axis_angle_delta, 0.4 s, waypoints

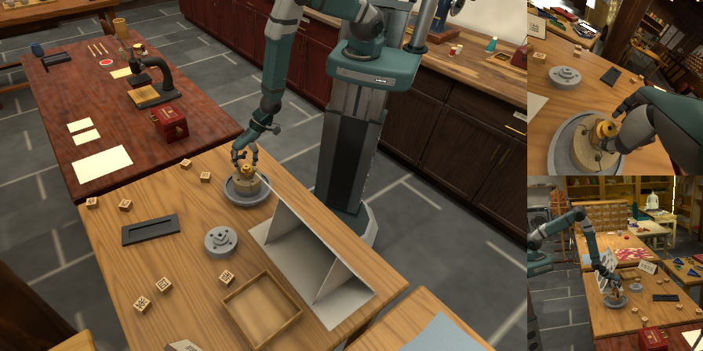R 511 -246 142, 15 14 -98, 68 -73 0, 28, tips 15 17 125, 15 76 126, 6 44 75. Base. Camera 1275 232 958, -63 -34 -70, -46 89 -1

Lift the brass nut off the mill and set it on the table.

position: -0.1 -0.1 -1.0; rotation: -0.64 0.00 -0.76 0.2; gripper: 2.8; thumb: 0.0 0.0 0.0; index: 0.0 0.0 0.0; middle: 0.0 0.0 0.0
